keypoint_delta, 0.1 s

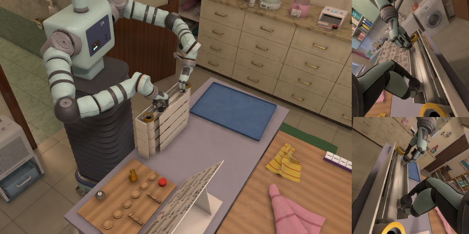R -31 870 956, -1 100 -1, 91 1 41, 12, tips 13 22 104, 13 56 105, 5 36 57. L 66 870 1097, 0 100 1, 23 -1 97, 12, tips 13 -22 104, 13 -57 105, 5 -36 56. Base. Camera 1968, 3 69 72, 100 -4 0

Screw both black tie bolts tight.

R500500500511500515493499488t501510498i501491498m500500497 L500500499506500484495500514t501491498i502509497m500500498 B500500500
